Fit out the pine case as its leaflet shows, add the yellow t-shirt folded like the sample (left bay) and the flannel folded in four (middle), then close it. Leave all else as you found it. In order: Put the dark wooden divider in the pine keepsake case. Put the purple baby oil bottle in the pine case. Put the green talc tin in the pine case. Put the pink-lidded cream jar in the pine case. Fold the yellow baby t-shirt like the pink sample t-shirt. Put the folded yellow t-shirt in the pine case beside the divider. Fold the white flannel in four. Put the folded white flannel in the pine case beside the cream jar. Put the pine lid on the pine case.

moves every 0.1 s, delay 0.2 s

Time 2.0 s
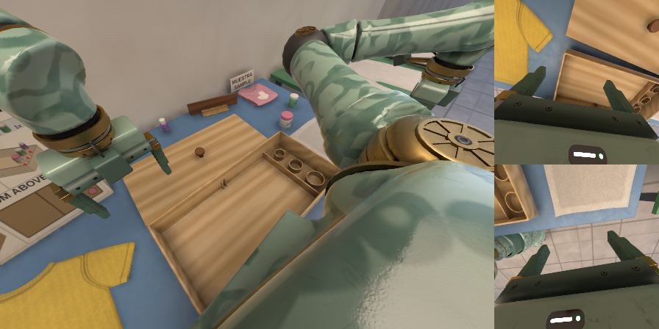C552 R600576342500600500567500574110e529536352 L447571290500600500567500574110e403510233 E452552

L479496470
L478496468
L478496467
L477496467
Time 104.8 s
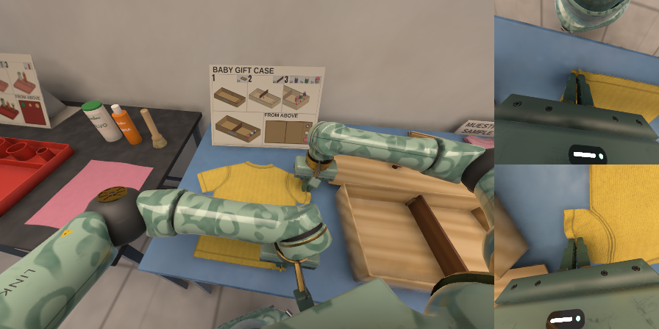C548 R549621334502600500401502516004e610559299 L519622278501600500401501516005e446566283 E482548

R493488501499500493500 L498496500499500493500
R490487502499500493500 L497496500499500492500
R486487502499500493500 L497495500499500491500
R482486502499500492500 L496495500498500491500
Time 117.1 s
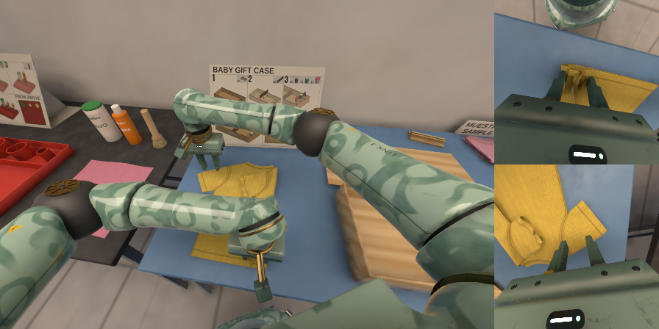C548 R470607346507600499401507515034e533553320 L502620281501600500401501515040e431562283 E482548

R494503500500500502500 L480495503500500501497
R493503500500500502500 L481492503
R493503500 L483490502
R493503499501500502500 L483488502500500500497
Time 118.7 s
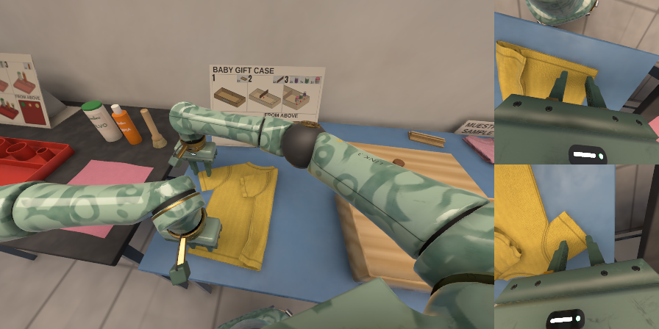C548 R462615346500600500401500515034e528558316 L470616285500600500401500515034e399554273 E482548

L500501499
hold
hold
R500500500 L500500500500501500500
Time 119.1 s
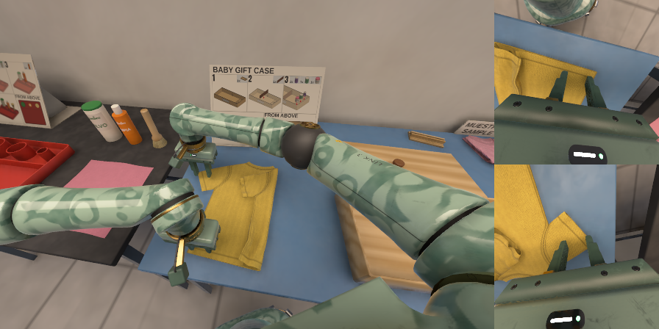C548 R462616346500600500401500515034e528558316 L469617285500600500401500515034e398555273 E482548

R500501501500501500500 L499501500
R500503501 L497503500500501500500
R500504502501502500500 L496504500500502500497
R500505502501502500500 L496504501501502500500
R500505502500502500500 L495505501501502500500
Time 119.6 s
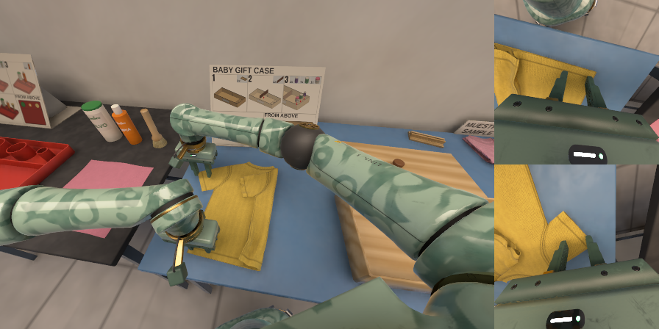C548 R462617347500600500401500516034e527558316 L468618285500600500401500517034e398555272 E482548

R500506503500502500500 L495506500500502500500
R500506503500503500500 L495506500500502500497
R500505503 L495505501500502500500
R500504502500502499500 L496504501500502500500
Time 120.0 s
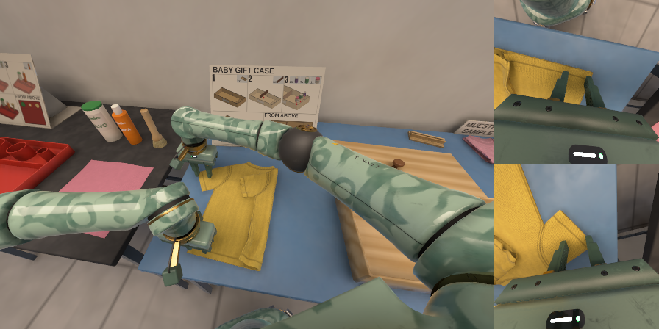C548 R462619348500600500402500520034e526559315 L466620286500600500402500520031e396556271 E482548

R500503501 L497503500
R500502501 L498502500500501501500
hold
R500502500
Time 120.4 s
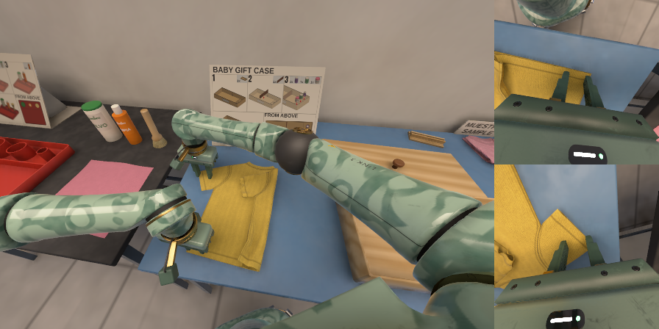C548 R462621349501600500403501523034e524560314 L464622286501600500403501522028e395556270 E482548

hold
R500502500500501500500
L499501500500500500500
hold
hold
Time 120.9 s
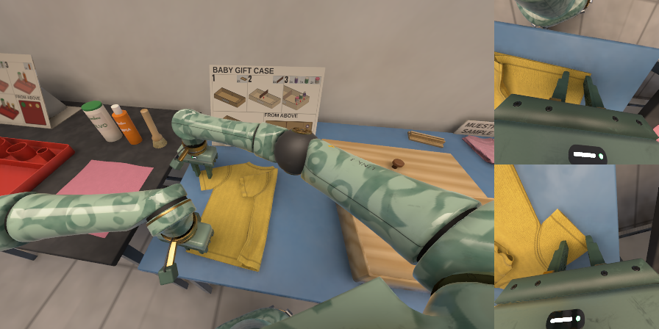C548 R462621349500600500403500523034e524560314 L464622286500600500403500523028e395556270 E482548

R501502500500500500496 L500502499500500500495
R502502500 L501502499
R502502499500500500494 L502501499500500500495
R503502499
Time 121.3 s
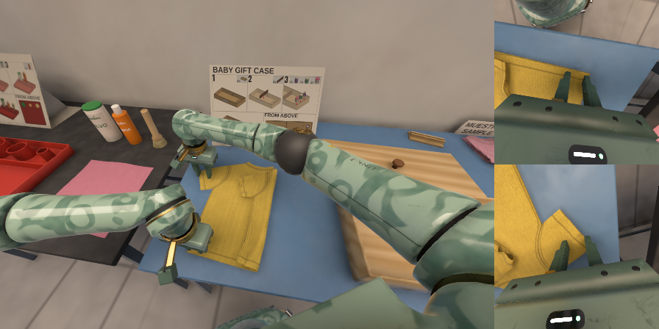C548 R462621349500600500403500523030e524560314 L464622286500600500403500523023e395556270 E482548

R503502499500500500495 L502502499500500500495
R503502499 L503502499
R503502499500500499494 L503502499500500500493
R504502499 L504502499500500500493
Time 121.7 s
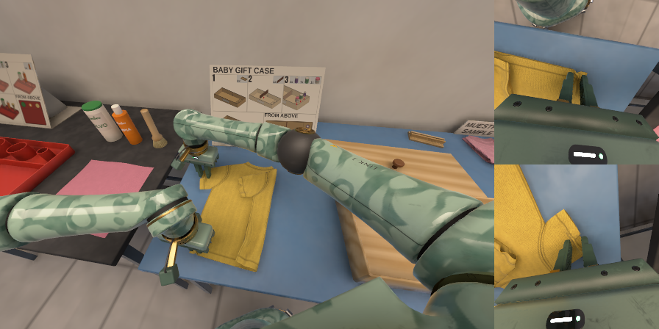C548 R463621349500600500403500523019e526560315 L465622286500600500403500523014e395556270 E482548

R504502499499500500493 L504502498
R504502499499500500493
R504502499
R503502499
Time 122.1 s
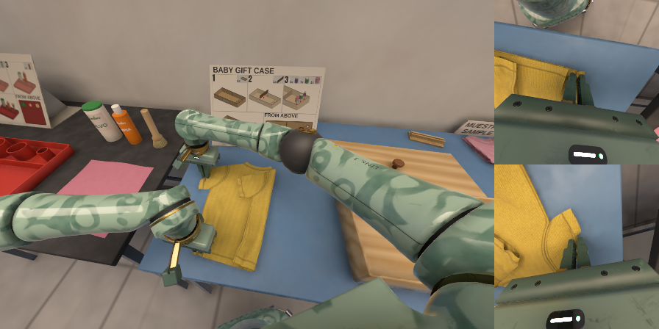C548 R464621349500600500403500523005e527560315 L466622286500600500403500523005e396556271 E482548

hold
hold
R501498500501500502500 L500499499500500504500
R501494500501500505500 L500496500501500507500
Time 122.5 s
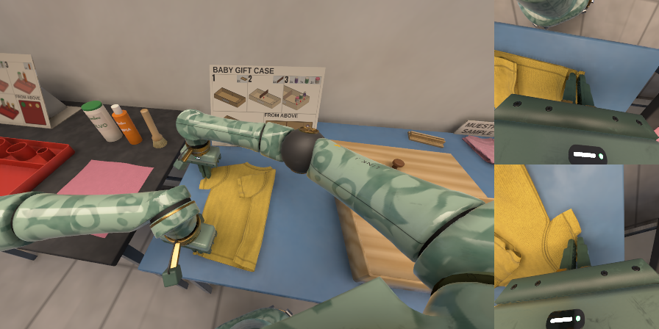C548 R464621349500600500403500523005e528561316 L466622286500600500403500523005e396556271 E482548

R503491500501500506500 L501493500502500509500
R503489499501500506500 L500492499503500510500
R503488498502500507500 L500491499503500511500
R504488498502500508500 L501491499502500511500
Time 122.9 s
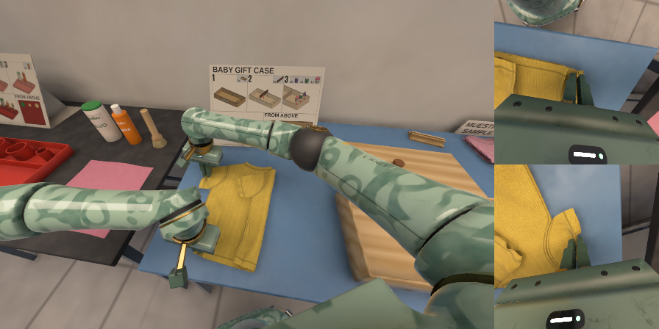C548 R465618349493600502403493523005e533561317 L466620286490599503403489523005e401553275 E482548

R507487498502500510500 L501491499503500513500
R508485498502500513500 L502491500504500515500
R510484497503500514500 L503490499504500517500
R513484497503500515500 L503490498504500518500
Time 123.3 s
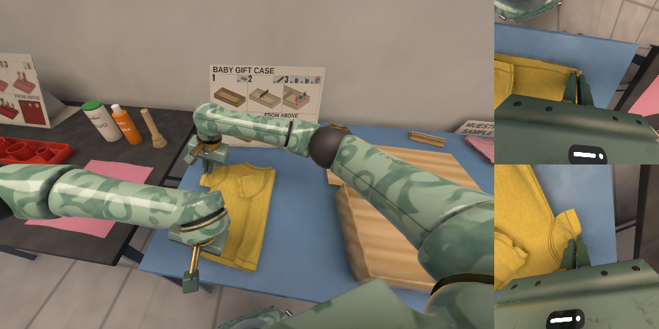C548 R467613348480598505405479522005e544562320 L466616286471595507407470522005e411546281 E482548

R515488496503500516500 L503491498504500519500
R516491496503500517500 L504493499504499518500
R518494495503500515500 L504497499503499514500
R518497495503500514500 L503500499502500511500
